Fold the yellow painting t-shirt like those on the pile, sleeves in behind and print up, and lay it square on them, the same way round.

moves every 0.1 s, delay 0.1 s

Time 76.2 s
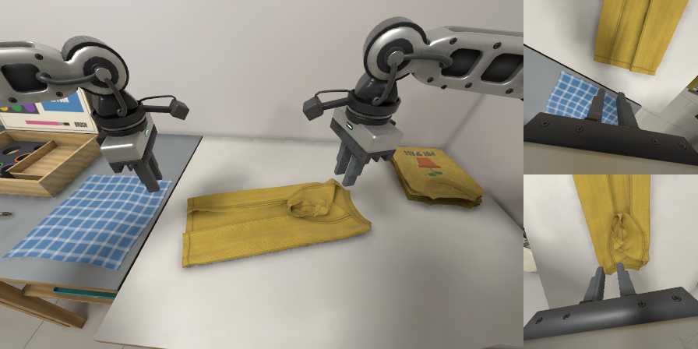C543 R536574324500600500479500598022e602523296 L442578324500600501521500402022e391518273 E488543

hold
hold
R499502501500497500503
R498504503500494500500
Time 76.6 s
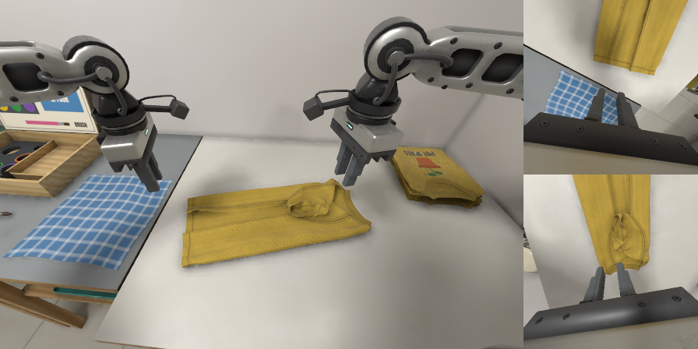C543 R536574324500600500479500598022e602523296 L442578324500600500521500402022e391518273 E488543

R496505505500492500500
R495506506500489500500
R493508507500485500500e494499506
R492510508500483500500e493500507
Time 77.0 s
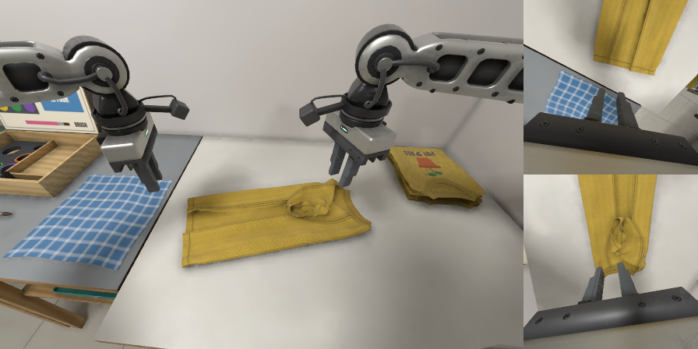C543 R534576325500600500467500594025e601524298 L442578324500600500521500402022e391518273 E488543

R492510509500482500500e491500508
R492511508500481500500e491503508
R493510508500482500500
R493510508500482500500 L500500500
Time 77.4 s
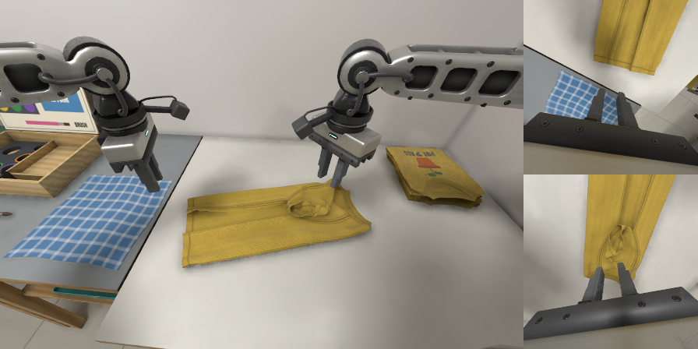C543 R530581329500600500440500580025e597524301 L442579324500600500521500402022e391518273 E488543

R493510509500482500500
R492511508500482500500
R493511508500482500500
R493512508500481500500
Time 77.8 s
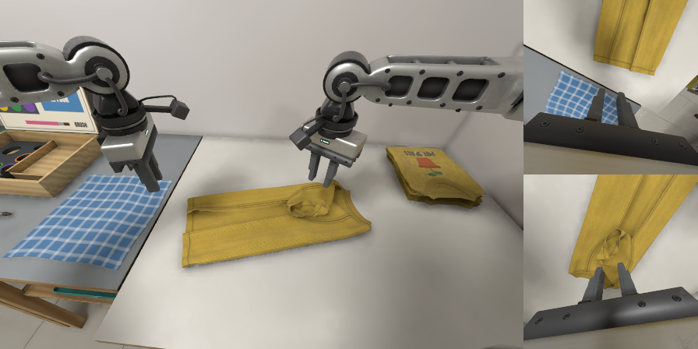C543 R527585333501600500421501561025e594526304 L442578324500600500521500402022e391518273 E488543

R493512508500481500500
R494512507500482500500
R495511506500482500500
R495511506500482501500
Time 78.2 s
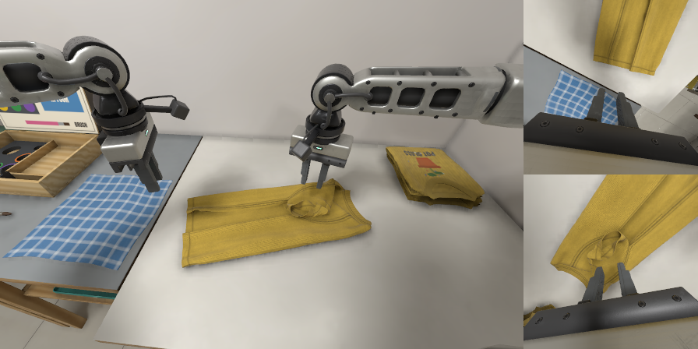C543 R525590336501600500407501537025e590528307 L442578324500600500521500402022e391518273 E488543

R495511506500482501500
R496511506500482500500e494502504
R496511506500482500500e493500504
R495511505501482500500e494503504 Le500498499
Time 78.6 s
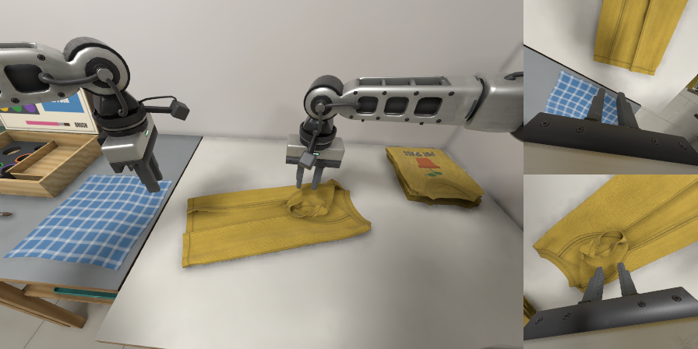C543 R522596339500600499401500511025e588531309 L442579324500600500521500402022e391518273 E488543

R496511505501482500500
R496511505500482500500
R497515504500486500500
R498518501500491500500
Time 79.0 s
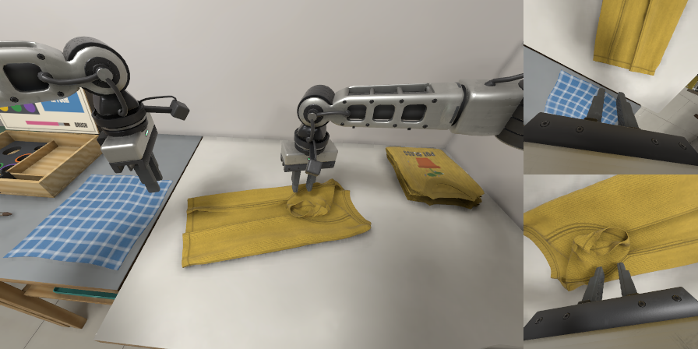C543 R521600341500600500401500484025e585532310 L442579324500600500521500402022e391517273 E488543

R499516498
R500511495
R500506493
R500502492500500500497
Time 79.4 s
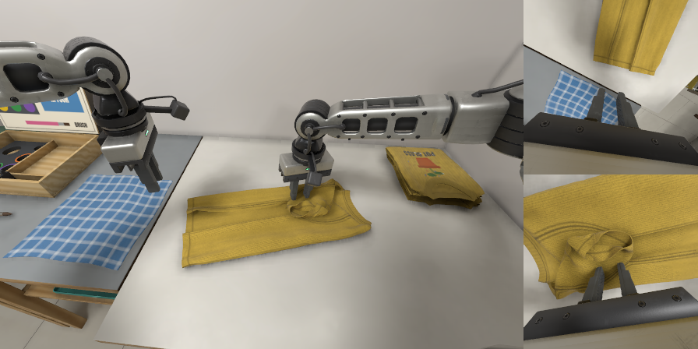C543 R520606340500600500402500479025e584535311 L442579324500600500521500402022e391517273 E488543

R501501490
R501501488
R501501484
R501501481
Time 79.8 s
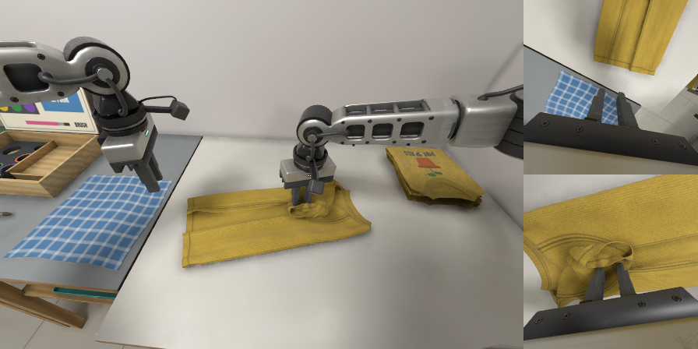C543 R521607336500600500402500479022e586536310 L442579324500600500521500402022e391517273 E488543

R501500480
R500500480500500500503
R500500480500500500503
R499500479
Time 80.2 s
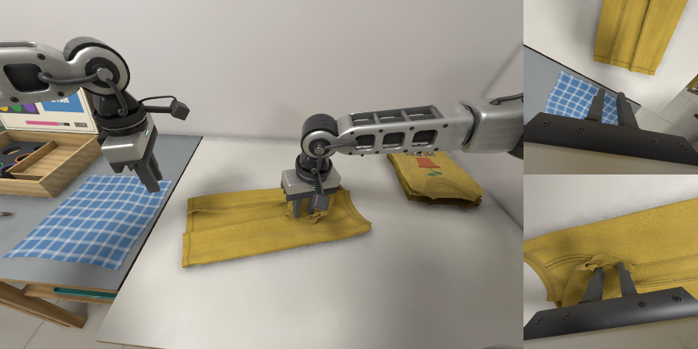C543 R521607326500600500402500479025e588536308 L442579324500600500521500402022e391517273 E488543

R499500480499500500497e503496499
R499500480e502497499
R498495482500500500500
R497490485
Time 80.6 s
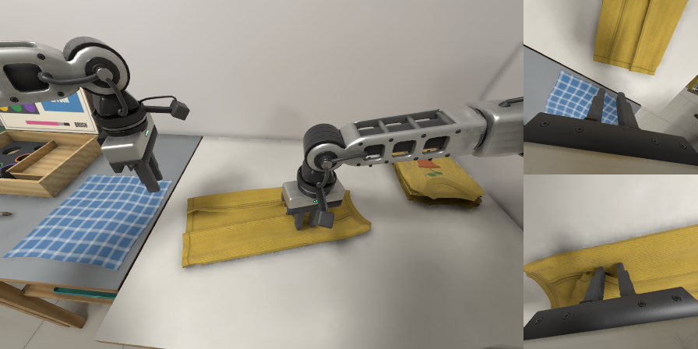C543 R521607318500600500402500479022e590535308 L442579324500600500521500402022e391517273 E488543

R495486489
R494484492
R491484494500500500503
R488485494
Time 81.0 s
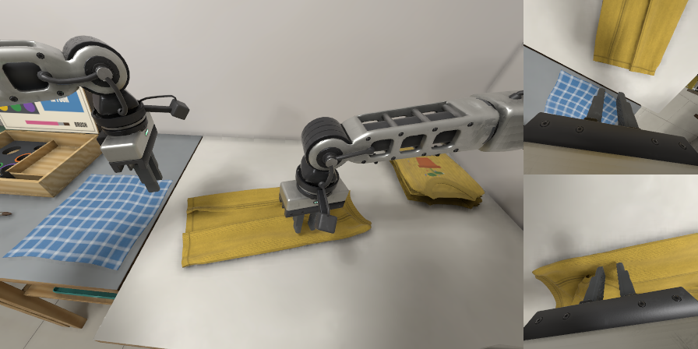C543 R518600313500600500402500479022e589533308 L442578324500600500521500402022e391517273 E488543

R486487495
R484488497
R483489498
R483490498
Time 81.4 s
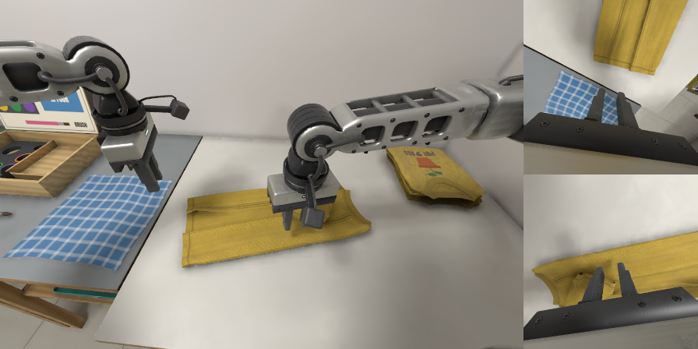C543 R512595311500600500402500479025e584530311 L442578324500600500521500402022e391517273 E488543

R483490498
R482490498
R482490498
R483490498
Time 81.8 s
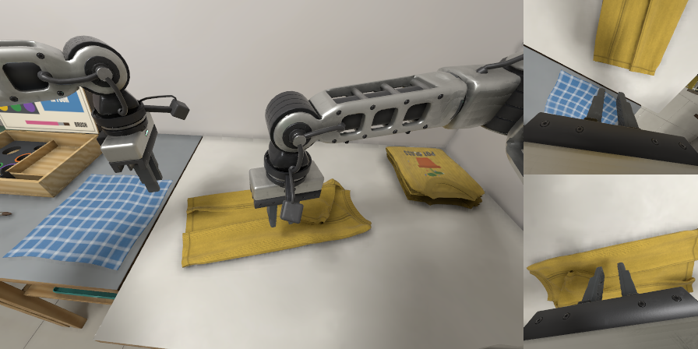C543 R504590310500600500402500479025e577528314 L442578324500600500521500402022e391517273 E488543

R485492499
R488494499
R491495499e491494502
R493496499
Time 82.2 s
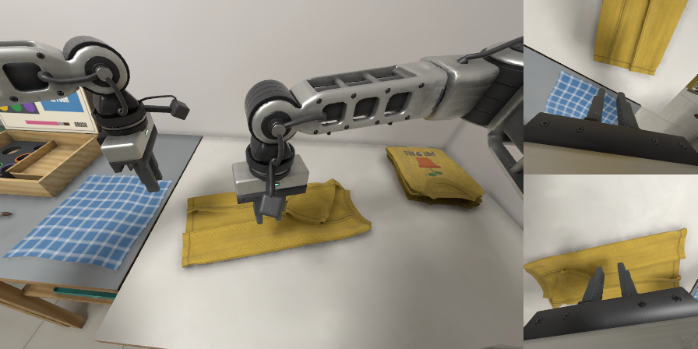C543 R498587310500600500402500479025e570526316 L442578324500600500521500402022e391517273 E488543

hold
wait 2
R500500500
R499500500 L499500500 B500500499
R498500500 L498500499 B500500496
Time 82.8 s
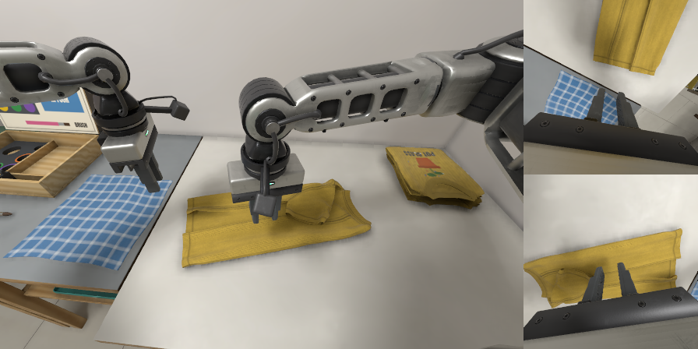C543 R497587310500600500402500479025e569525316 L442579324500600500521500402022e391517273 E488543

R498500500 L498500499500499500500 B500500493
R498500500500499500500 L497500498 B500500491
R496500500500498500500 L495500498500499500500 B500500489
R494500500500498500500 L493500497500498500500 B500500487
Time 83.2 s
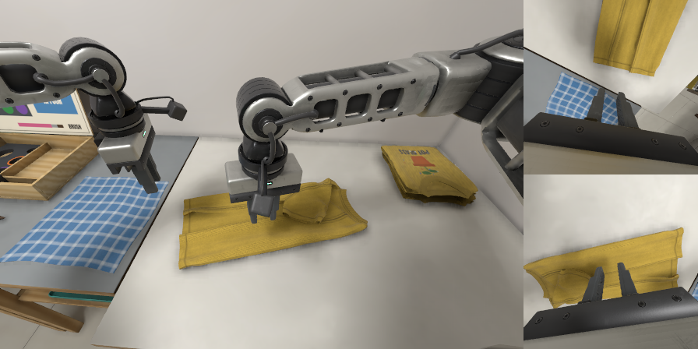C543 R496587310500600500402500478025e567525317 L441579323500600500522500402022e390517272 E488543

R493500500500498500500 L492500496500497500500 B500500484
R493500500500498500500 L492500494500497500500 B500500482
R492500499500497500500 L490500493500497500500 B500500481
R490500499500496500500 L488500493500497500500 B500500480
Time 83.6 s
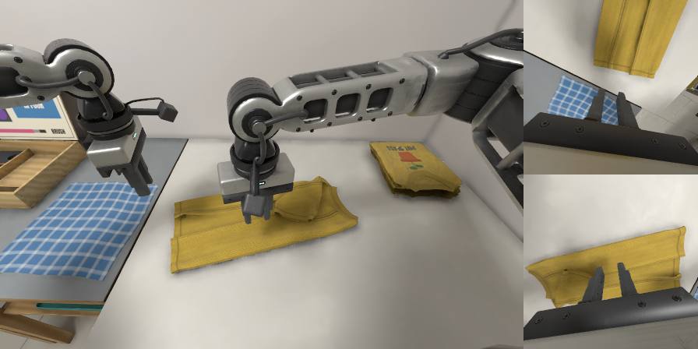C543 R493587310500600500403500475025e564525317 L437579321500600500525500403022e387518269 E488543

R488500499500496500500 L487500492500497500500 B500500478
R488500499500496500500 L487500491500496500500 B500500477
R487500499500496500500 L486500491500496500500 B500500477
R486500499500496500500 L485500490500496501500 B500500477
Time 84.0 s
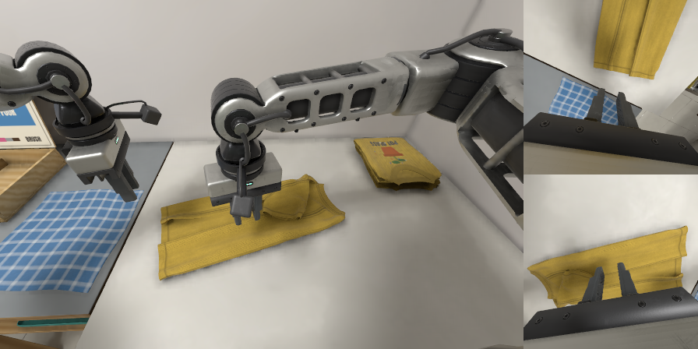C543 R489587309500600500405501470025e560525318 L433579318500600500530500405022e384518265 E488543

R486500498500496500500 L485500489500495501500 B500500477
R486500497500496500500 L485500489500495500500 B500500477
R486500497500495500500 L485500489500496500500 B500500477
R487500498500495500500 L486500489500496500500 B500500478
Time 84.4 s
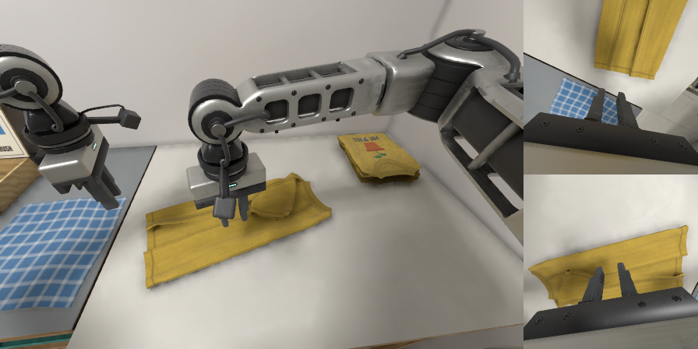C543 R482587308501600500407501463025e553526319 L425579313500600500537500407022e379519258 E488543

R487500498500496500500 L487500489500496500500 B500500480
R487500497500496501500 L487500489500496500500 B500500481
R488500496500496501500 L487500489500496500500 B500500483
R489500497500496500500 L489500490500496500500 B500500485
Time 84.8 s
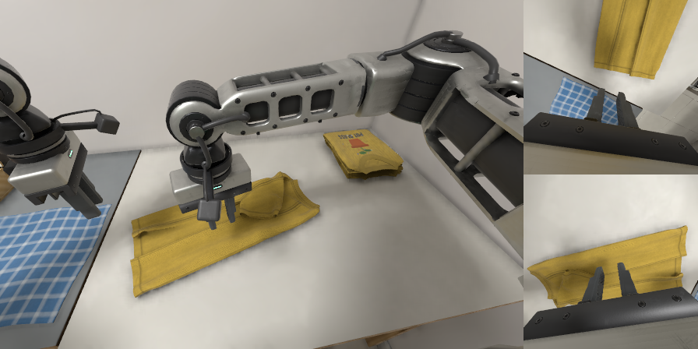C543 R476587307500600500410500457025e547526319 L420579308500600500543500410022e375520251 E488543

R489500498500496500500 L490500490499496500500 B500500487
R491500498500497500500 L491500491499497500500 B500500489
R493500498500498500500 L492500493500498500500 B500500491
R494500498500498500500 L494500494500498500500e497498491 B500500494
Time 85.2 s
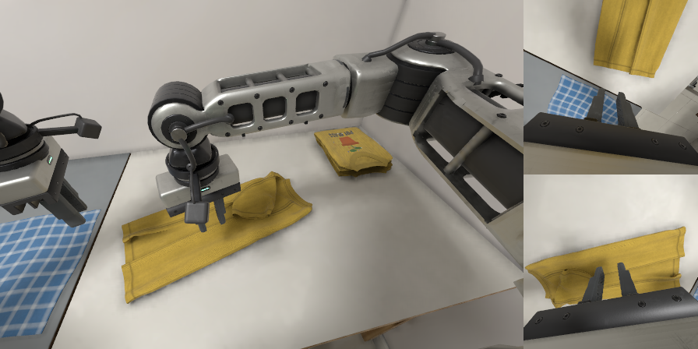C543 R472587306500600500412500452025e543526318 L415579304500600500547500412022e373522246 E488543

R494500498500498500500 L495500495500498500500
R496500499 L496500496500498500500
R497500499500499500500 L497500497
R498500499 L498500498
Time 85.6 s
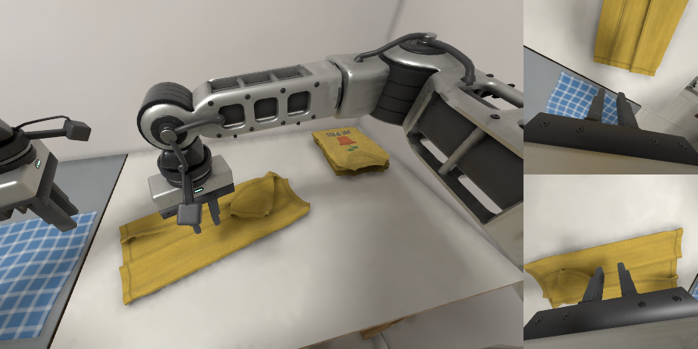C543 R470587305500600500413500450025e541526318 L413579302500600500550500413022e372521244 E488543

hold
hold
hold
R498500499500500500517 L500501501500498500520
R495501497 L500503503500495500500
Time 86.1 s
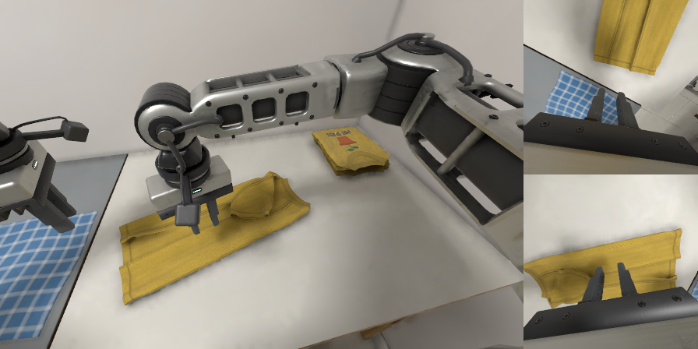C543 R470587305500600500413500450025e540526318 L413579302500600500550500413022e371522243 E488543

R492502495501500501500 L500505505500491500500
R489502494502500501500 L500506507500489500500
R487502492502500501500 L500508509500486500500
R485503491502500501500 L500509510500484500500
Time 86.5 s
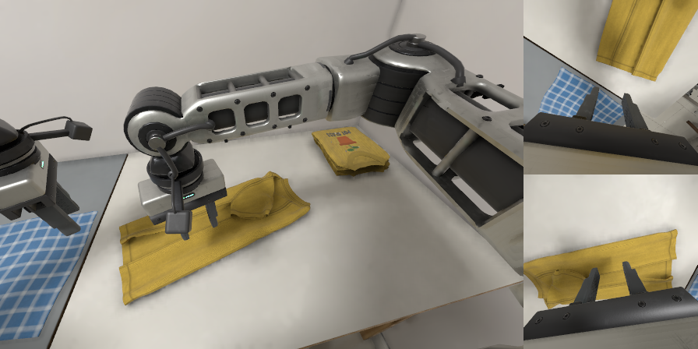C543 R466587303500600501413500450042e537527318 L413580304500600500559500420042e372522245 E488543

R484504491502500502500 L501510510500483500500
R483504491502500502500 L501510510500482500500
R484504491502500501500 L501510510501482500500
R484504491502500501500 L501510509501483500500
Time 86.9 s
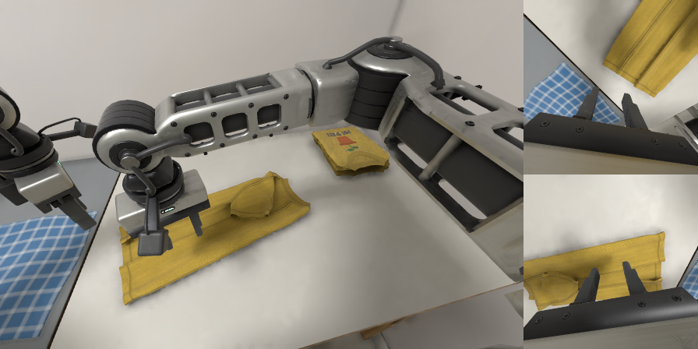C543 R461588300498600504413500450042e530527316 L413584307500600499575500434042e373523249 E488543

R485505491502500502500 L502510509500483500500
R486505491502500502500 L502509508500483500500
R486506492502500501500 L502510507500483500500e504499508
R486506493502500501500 L502510507500483500500
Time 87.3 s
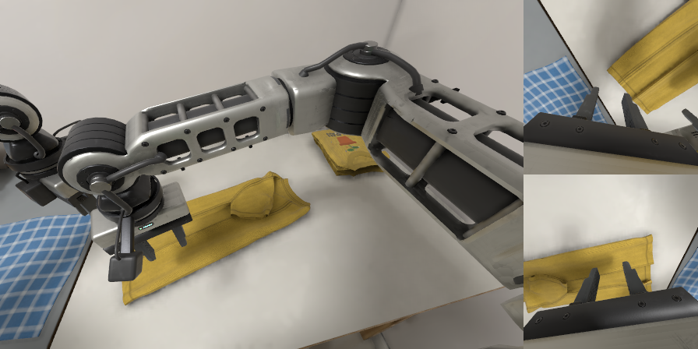C543 R453591295495600507413500450042e524528314 L414589312500600500591500459042e374524252 E488543

R487507494502500502500 L503510506500483500500
R488507495503500502500 L504511504500483500500
R488507494 L504511503501482500500
R489507494502500501500 L505511503501482500500
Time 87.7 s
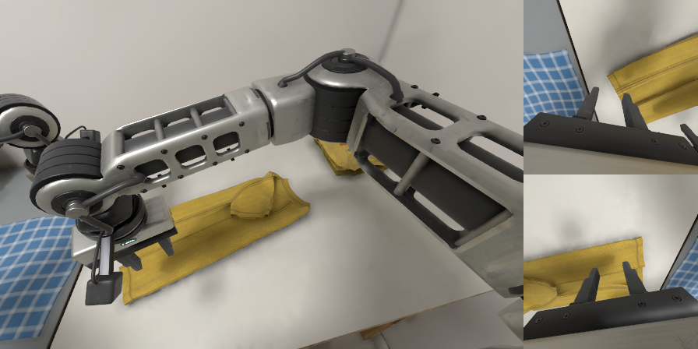C543 R447594293494599511413500450042e518529312 L415593314500600500599500484042e376524255 E488543

R490509496502500501500 L505511503500483500500
R490509496502500501500 L505510503500483500500
R490509496502500502500 L505510503500483500500
R491510496502500502500 L505510502500483500500
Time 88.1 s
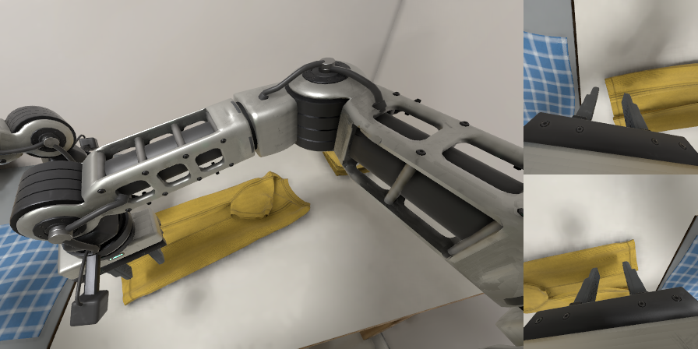C543 R443597290492599514413500450042e513531309 L417598315500600500599500511042e377526258 E488543

R492512497502500501500 L506510502500483500500
R492511497502500501500 L505510502500483500500e504499506
R494510498 L505509502500485500500e504499506
R496509498501500501500 L505507502500487500500
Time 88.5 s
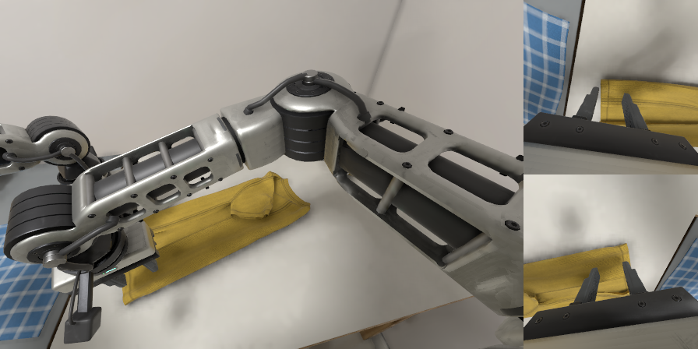C543 R440601289491598516413500450042e509533307 L419602316500600500595500533042e379527261 E488543

R497507499 L504505501500491500500
R498505500 L502503501500494500500
L501502500500497500500
R500501500
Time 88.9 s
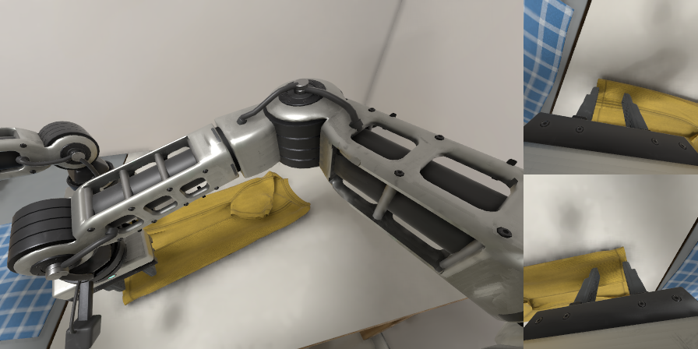C543 R438605289490598518413500450042e508534306 L421605317500600500587500549042e380527262 E488543

L500500500
hold
hold
R500503500 L500503500
R500506500501500500500 L501506501
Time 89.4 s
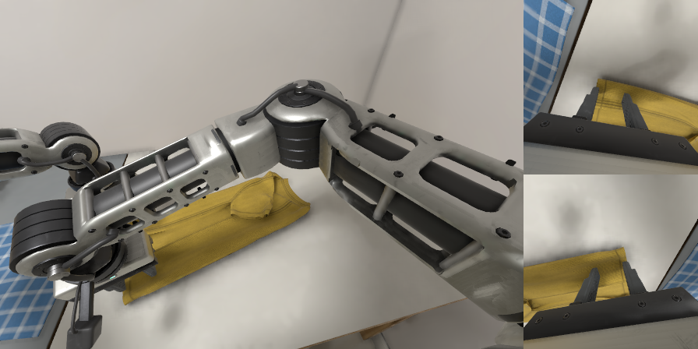C543 R438605288490598517413500450042e508535306 L421605317500600500587500550042e380528262 E488543

R500506500 L501507501
R500505500 L501507500
R500504500
hold
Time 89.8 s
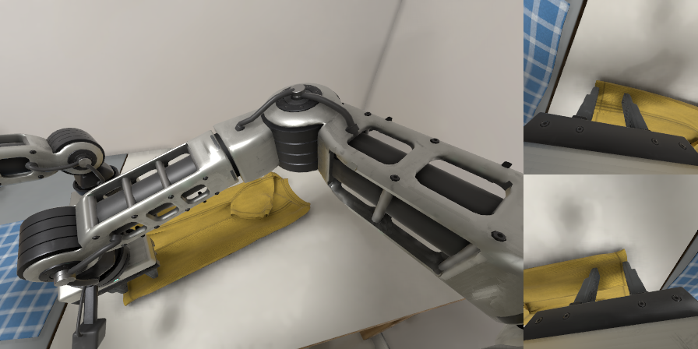C543 R438607289490598518413500450042e508536306 L422608317500600500587500550042e380529263 E488543

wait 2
L500501500
R500502500 L500502500
R500503501 L500504500
R500503501 L500504500
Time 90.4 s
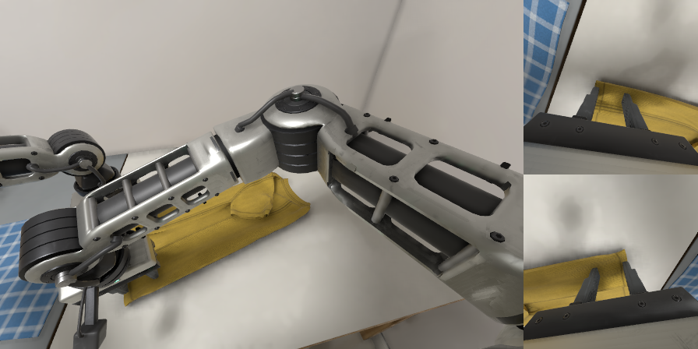C543 R438608288490598518413500450042e507536306 L422608317500600500587500550042e380529263 E488543

R499503501 L500504500
R499504501 L500503500
R500504501
L500503500
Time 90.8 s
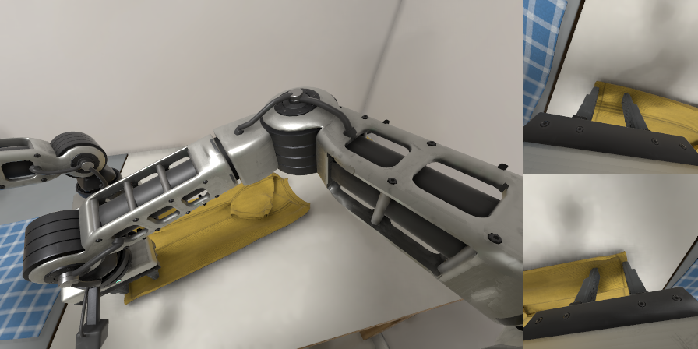C543 R437609289489598518413500450042e507537306 L421609317500600500587500550042e380530264 E488543

L500504500
R500503501
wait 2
R500503501500500500497 L500503500500500500497
L500503500500500500496
L500503500500500499508
R500503501500500499497 L500503499500500499497
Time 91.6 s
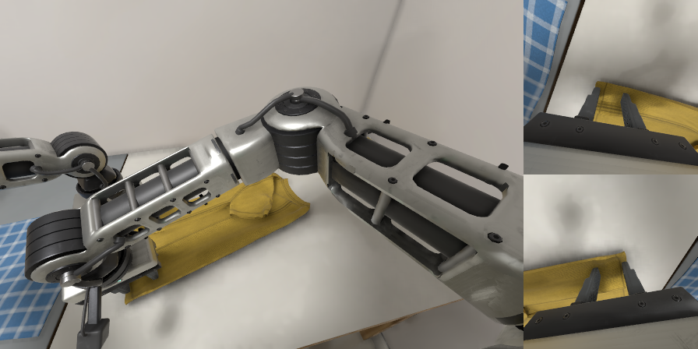C543 R437609289489598518413499450039e508537306 L422609318500600500587500550038e380530264 E488543

hold
R500503500500500500497 L500504500499500500497
hold
R500503501500500500497 L500504499500500500497
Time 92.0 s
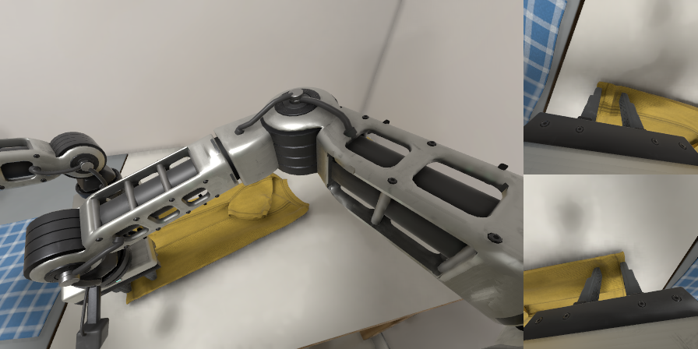C543 R437609289489598518413500450034e507537306 L422610318500600500587500550033e380530264 E488543

hold
R500503501500500499497 L499504499500500500497
hold
R500504500500500500497 L499504500499500500497
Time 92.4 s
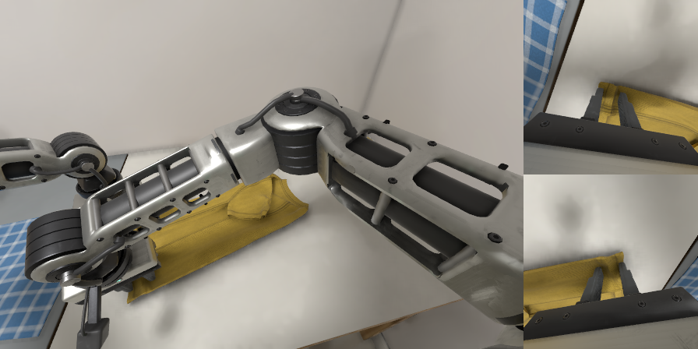C543 R437609289489598518414499450029e507537306 L422610318500600501587500550028e380530264 E488543

hold
R501503501500500499497 L500504499500500500497
R500504501500500499500
R500504500500500500497 L499504499500500500497
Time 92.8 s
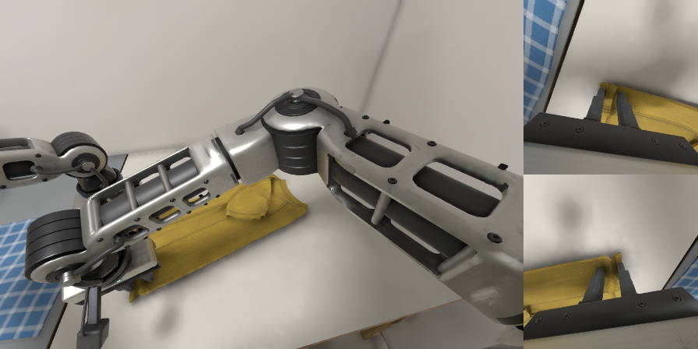C543 R437609289489598518414500450024e507537306 L422610318500600500587500550022e380530264 E488543

hold
R501503501500500499497 L500504500499500500497
hold
R500504501500500499497 L499504499500500499497
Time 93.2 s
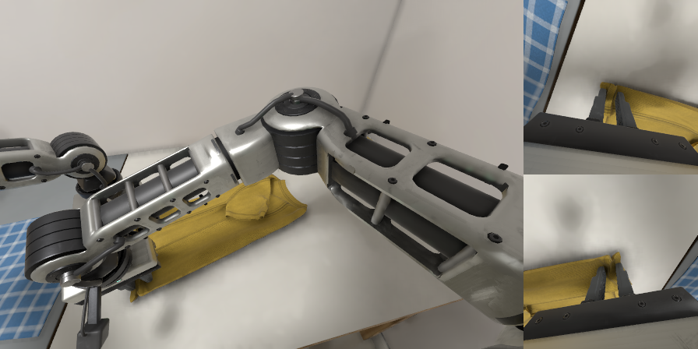C543 R437609289489598518414500450019e507537306 L422609318500600501586500550018e380530264 E488543

L499504499
R501504500500500500497 L499504499499500500497
hold
R501503501500500499497 L500504500500500500497
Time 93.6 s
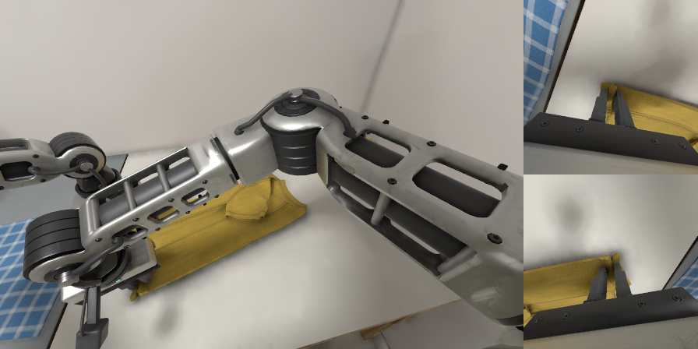C543 R437609289489598518414500450014e507537306 L422609318500600500586500550014e380530264 E488543

L500504500500500500500
R500504501500500500497 L499504499499500500497
hold
R501504501500501499497
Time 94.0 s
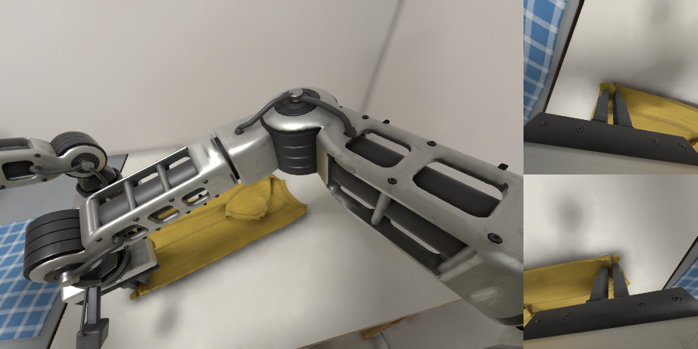C543 R437609289489598518414500450009e507537306 L422609318500600501586500550009e380530264 E488543

L499504499500500500500
hold
L499505499
hold
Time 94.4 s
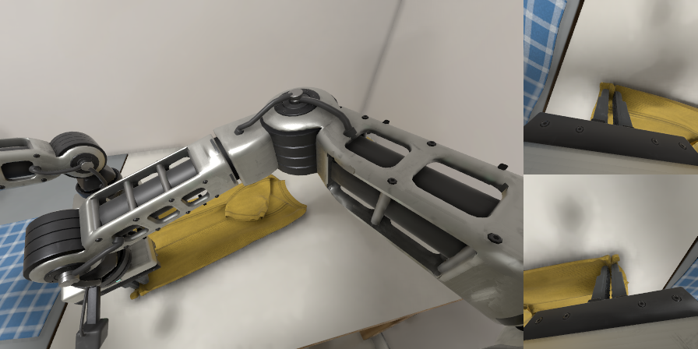C543 R437609289489598518413500450005e507537306 L422609318500600501586499550009e380530264 E488543

L499504499
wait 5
R501499500500499500497 L499500499499500500497
R501495500 L499495499499500501504
R501490501 L500489500499500501504
R501485501 L502484501500500500500
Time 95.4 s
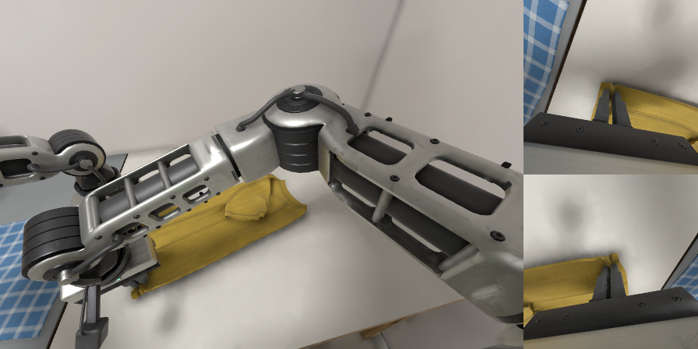C543 R438608289489598518414500449004e508536306 L422608317499600500586501550007e380529263 E488543

R503480501499500500500 L504480503
R505477502499500500504 L505477503
R508474505 L508473505
R511472507500500501500 L511471506501500500500
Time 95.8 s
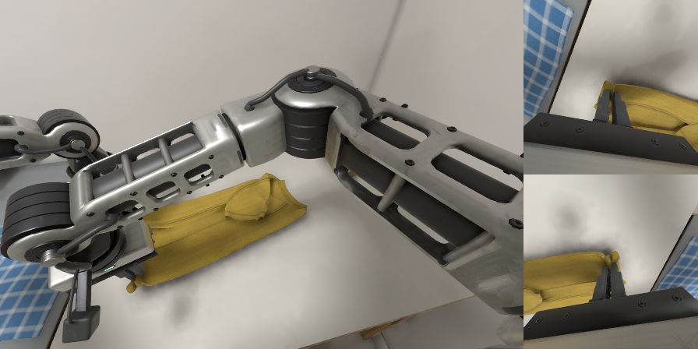C543 R439599290489598517414499449004e510532308 L423599318500600500586500550007e380526263 E488543

R514472508499500501500 L514472508
R517473509499500501500 L517473509501500500500
R519475511499500502500 L519475511502500500500
R521477511499500502500 L521477511e514486512
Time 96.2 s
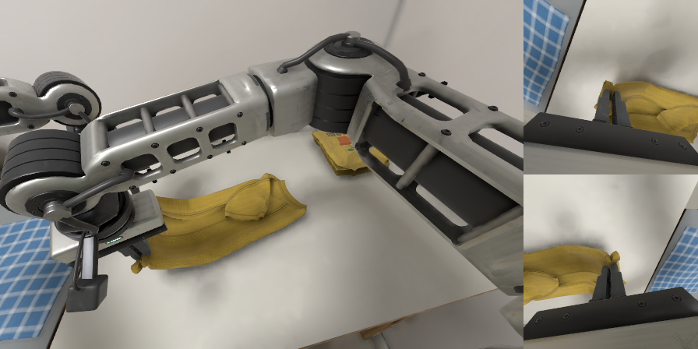C543 R446586293487598516414497449004e518525311 L430587322500600502586499550007e383521266 E488543

R522480512498500501500 L522479512502500501500
R523482513498500501500 L523481513
R524484514499500502500 L524484514502500500500
R526486515499500502500 L526486515502500500500
